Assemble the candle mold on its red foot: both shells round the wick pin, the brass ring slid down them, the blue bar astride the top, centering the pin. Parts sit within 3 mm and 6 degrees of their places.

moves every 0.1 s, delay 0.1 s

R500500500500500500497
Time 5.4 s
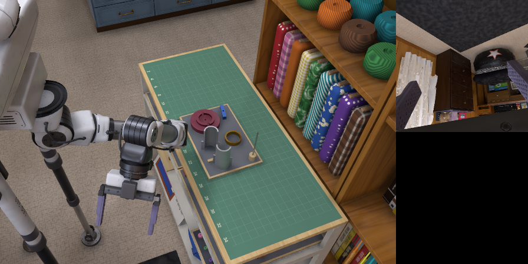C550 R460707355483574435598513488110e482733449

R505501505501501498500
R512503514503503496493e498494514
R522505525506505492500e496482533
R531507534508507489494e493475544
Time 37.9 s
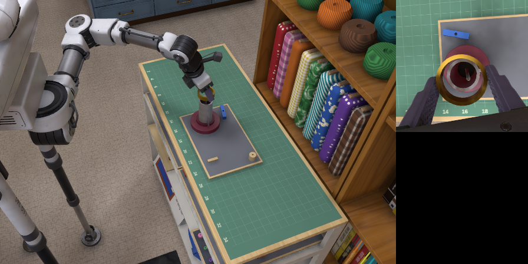C550 R509731493531594518552499414059e408686516

hold
hold
R500500500
hold
R500502500
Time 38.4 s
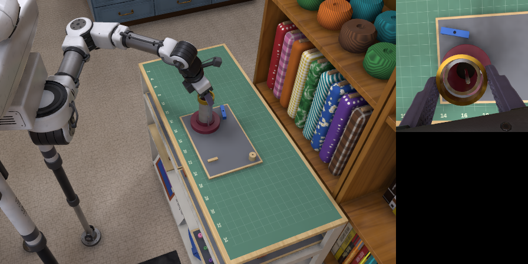C550 R509734493531594518552499414059e408688516

R500504500
R500506500
R500506500
R500505500
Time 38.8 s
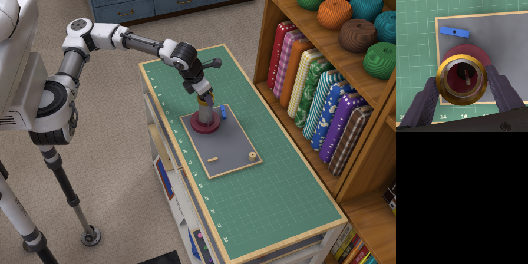C550 R509736493531594518552499414059e408689517

R500505500
R500506500
R500506500
R500505500
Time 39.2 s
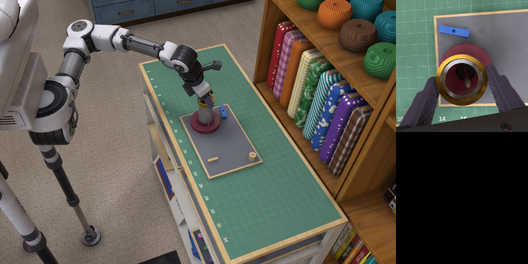C550 R509738493531594518552499414059e408690517

R500505500e499498500
R500506500e500501500
R500506500e500501500
R500506500
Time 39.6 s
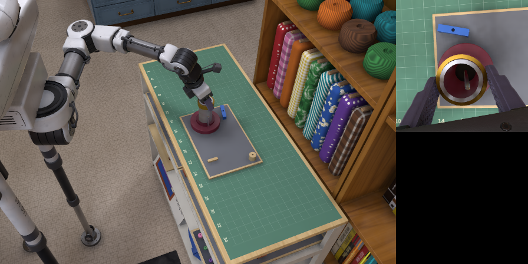C550 R509741493531593518552499414059e408690517

R500505500
R500505500
R500505500
R500506500
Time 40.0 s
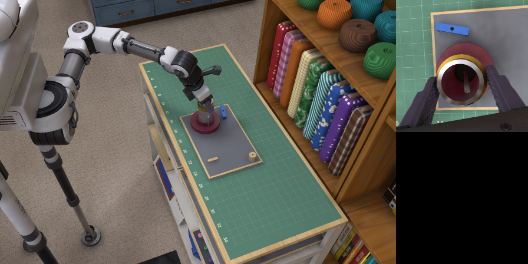C550 R510743493531594518552499414059e408691517

R500506500
R500506500
R500505500
R500505500
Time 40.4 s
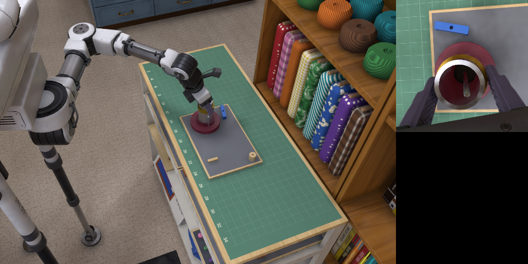C550 R510746493531594518552499414059e408693517

R500505500
R500506500
R500506500
R500506500
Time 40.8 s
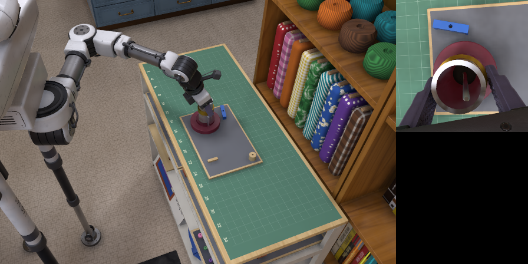C550 R510748493531594518552499414059e408694517

R500505500
hold
R500500500
hold
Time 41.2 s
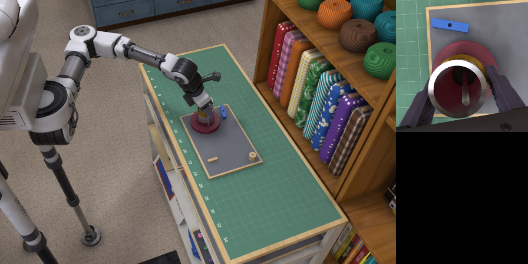C550 R510750493531593518552499414059e408695517

hold
hold
hold
hold
R500500500500500500515
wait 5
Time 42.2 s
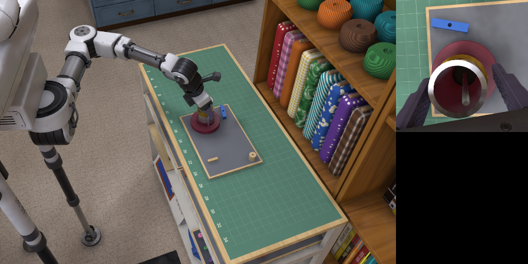C550 R510750493531594518552499414074e408695517

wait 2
R500490500
R500480500
R503478502498502502500
R508485505497505505503
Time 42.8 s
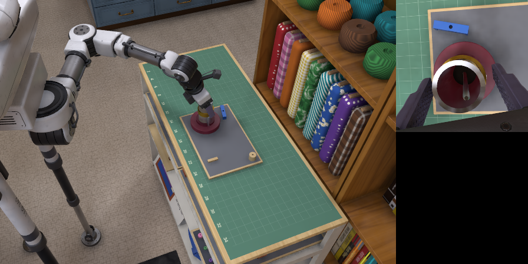C550 R510746493531593518552499414074e408693517

R519497512495512512500
R529507518493518518506
R534518523492521522500
R533523523493522523507
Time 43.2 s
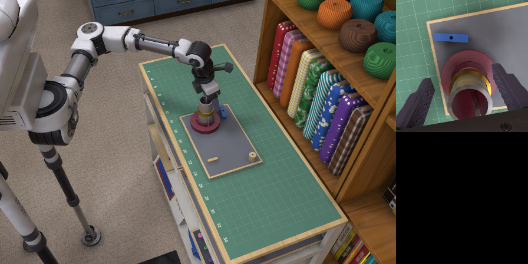C550 R517744497518598507538500407074e419692515

R523525517496517518500
R512522509498511511500
R503514504
hold
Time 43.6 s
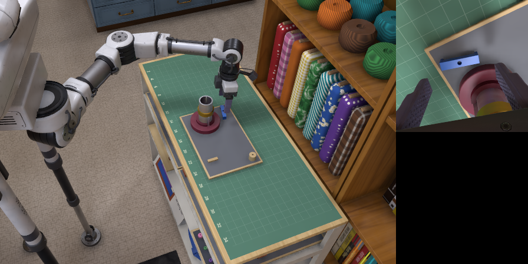C550 R526753504493600498515499401081e440695509

R500500501501500500500
R500500500
R500501500500500500496e499496500
R500507500
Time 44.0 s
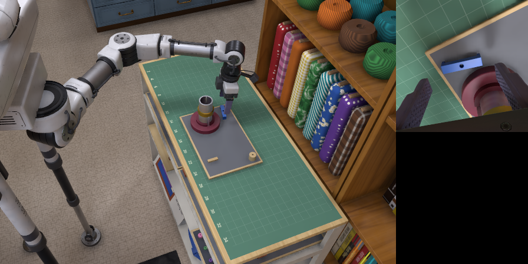C550 R527754504492600498513500401081e441696508

R499513501501500500494
R499521500
R499523500
R499520500
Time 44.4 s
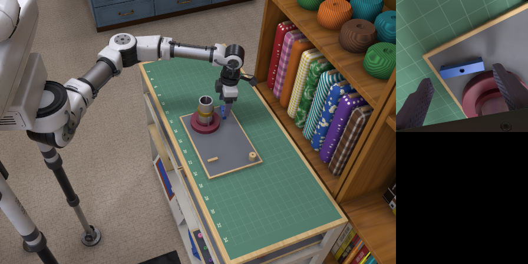C550 R526759504491600499513500401075e441697508

R499515500
R499509500
hold
hold
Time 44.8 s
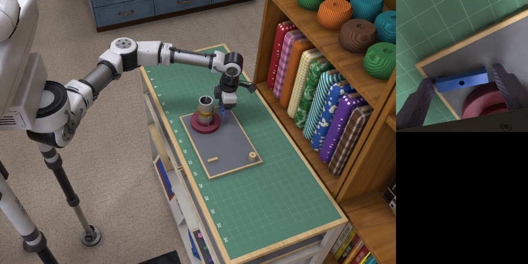C550 R526766504491600499513500401075e441701508

R500500500500499500476
hold
hold
hold
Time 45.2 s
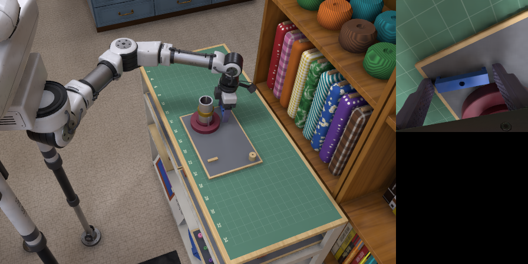C550 R526766504492600499514500401075e441701508

hold
hold
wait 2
R500488500
R500474500500498500500e499485501
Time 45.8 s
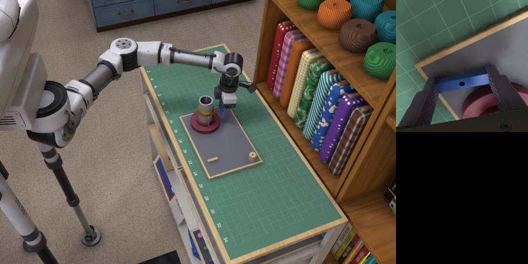C550 R526766504491600499514500401060e441701508

R500458500500495500500e500475500
R499449498500493500500e497473500
R495444495500492500500e496472500
R490444492500492500500e492472501
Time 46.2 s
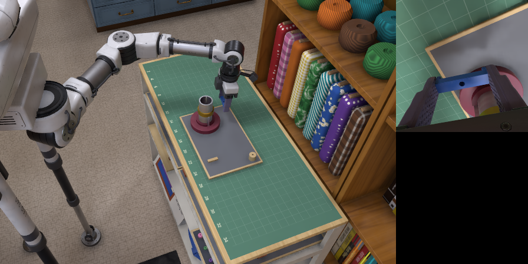C550 R526751504492600499520500402060e440693508

R482450485500492501500e487474502
R475457479500492501500e479479505
R470470475500493501500e476484506
R469483475499494500500e475490507
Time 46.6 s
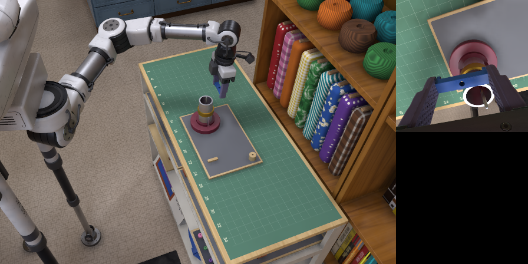C550 R519730498492600498531501405060e434682510

R477499481499496500500e480498506
R487509489499497501500
R494510495
R498505498
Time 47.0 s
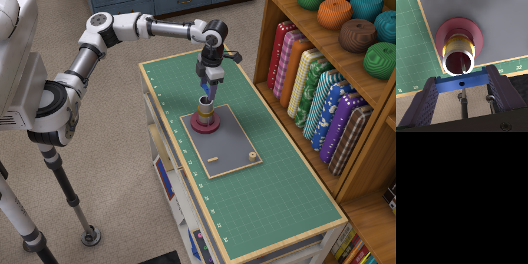C550 R509727491492600497537500407060e427680512

hold
hold
hold
R500503500
R501505500
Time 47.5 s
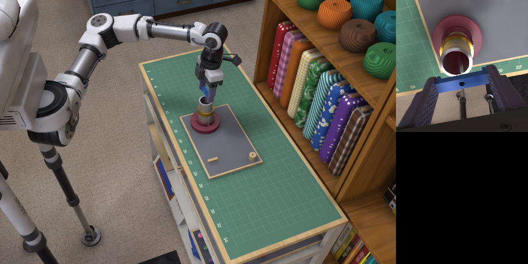C550 R509729490491600497538500407060e427681512

R501506500500501500500
R501506500
R500506500
R500506500
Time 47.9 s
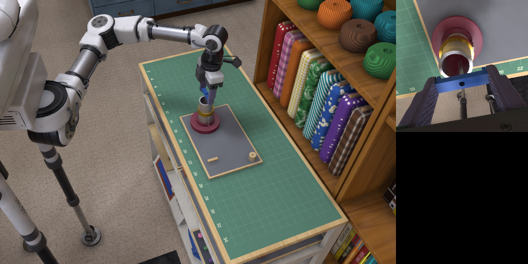C550 R509731490491600497537500407060e427682512

R500506500
R500506501
R500505502
R500504503
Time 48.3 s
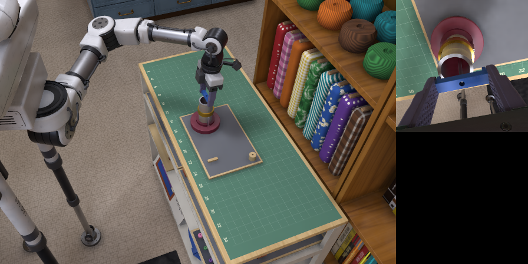C550 R509733490491600497537500407060e427684513

R500504504
R500504504
R499505503
R499505502
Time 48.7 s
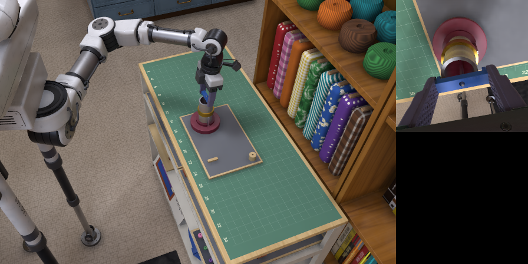C550 R509735492491600497537500407060e426685513

R500506501
R500506500e500500500
R500506499
R500505500
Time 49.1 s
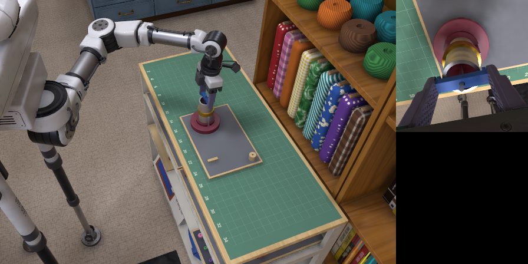C550 R509737492491600497537500407060e426686513

hold
R500500500
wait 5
R500500500500500500515
hold
hold
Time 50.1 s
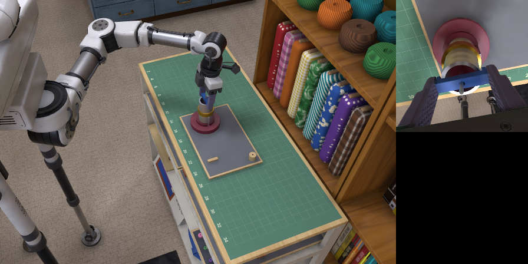C550 R509738492491600497537500407060e426686513

hold
hold
hold
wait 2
R501488500
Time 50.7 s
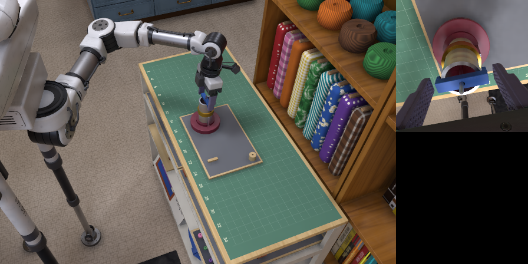C550 R509738492491600497537500407075e426686513

R500476500500500499500
R497467498502500495500
R493466496505500490500e481480501
R491469494508500486500
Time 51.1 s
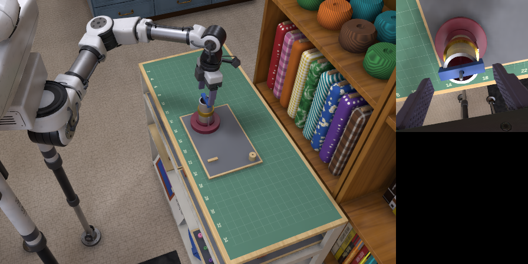C550 R509730492494600498537500407075e425683513

R490475494509500484500
R490480494509500484500
R490482494509500485500
R492485495507500487500
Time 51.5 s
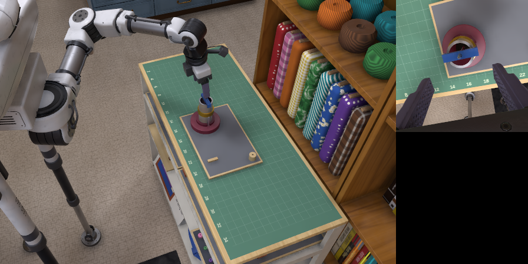C550 R505719489516598510537504407075e412677514

R495489496505499491500
R498495498502499495500
hold
hold
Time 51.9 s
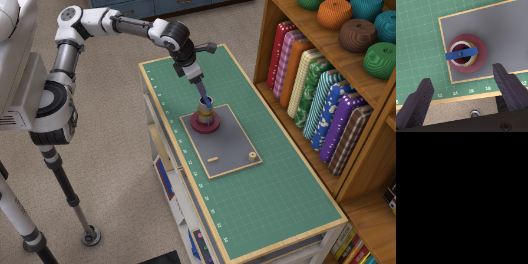C550 R502714488529594518539506408075e405676515

hold
hold
hold
hold
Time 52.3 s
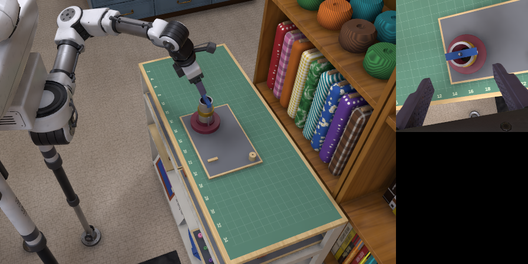C550 R502714488529594518539505408075e405677515

hold
hold
hold
hold
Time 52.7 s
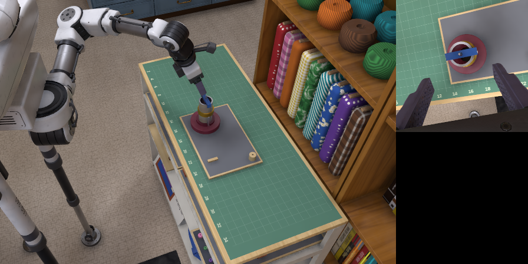C550 R502714488529594518539505408075e405677515

done
